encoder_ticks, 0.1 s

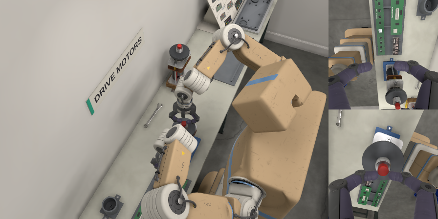R joints 127 -4 -108 93 -67 34 -8, 349 -37 257, 0 0 -100, -96 -28 0, 16, tips 0 -17 130, 0 16 131. L joints 142 32 -109 127 -71 39 5, 295 217 315, 0 0 -100, 100 1 0, 37, tips 0 27 130, 0 -27 130. Torso joints 487. Base. Camera 79 601 1388, 28 -49 -83, -89 -45 -4
3489,2002,817,3104,1282,2435,1957,16,0,-17,130,0,16,131,3666,2407,809,3489,1237,2496,2106,37,0,27,130,0,-27,130,487,0,0,2048

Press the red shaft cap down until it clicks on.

3489,2002,817,3104,1282,2435,1957,9,0,-14,130,0,11,131,3666,2406,809,3489,1237,2496,2106,37,0,27,129,0,-28,130,487,0,0,2048
